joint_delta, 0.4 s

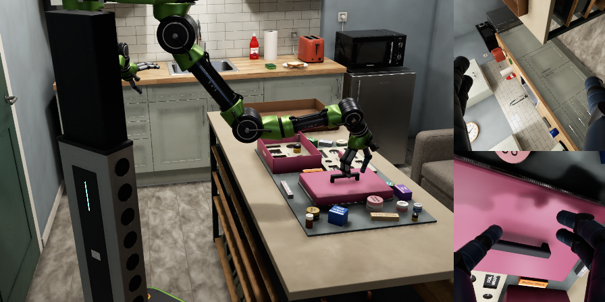R joints 56 29 74 20 -74 146, 442 -704 122, -7 4 -100, -92 38 8, 62, tips 0 -40 145, 12 39 146, -12 39 146. L joints 26 -3 142 0 -109 -48, 499 349 315, 89 -10 -45, -36 45 -82, 126, tips 0 75 145, 12 -74 147, -12 -74 147. Torso joints 756. Base. Camera -1055 -1222 827, 75 54 -38, 58 -82 -2

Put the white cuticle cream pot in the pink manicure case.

R556567313463694576501t500500499i500500500m500500500 L500500499500500500500 B500500500
